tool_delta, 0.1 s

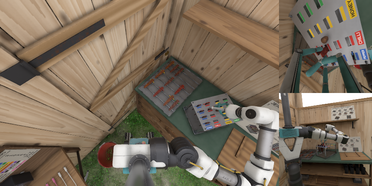R 523 824 250, -11 92 38, -69 21 -69, 45, tips 0 -18 200, -38 -22 122, -21 12 200. Base. Camera 1034, -1 91 42, 100 1 0

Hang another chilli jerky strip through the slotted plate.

R508505519499502500496t500502499i500500500m503497499 B500500500
